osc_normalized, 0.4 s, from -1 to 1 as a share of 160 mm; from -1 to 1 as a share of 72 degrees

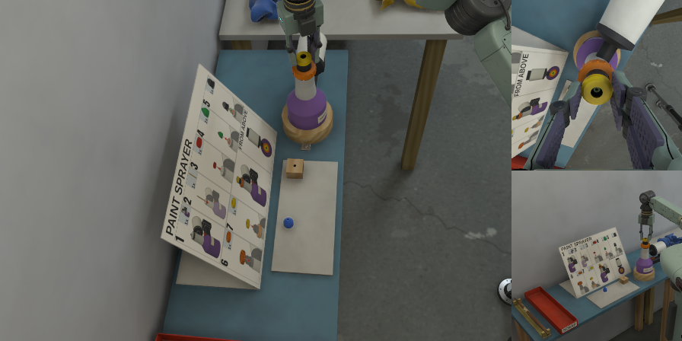R 813 -15 268, 0 0 -100, -64 -77 0, 35. Base. Camera 380 692 1143, 36 -39 -85, -85 -52 -12

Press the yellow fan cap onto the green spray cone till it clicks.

[-0.002, 0.001, -0.043, 0.000, 0.000, 0.000, 1.00, 0.000, 0.000, 0.000]
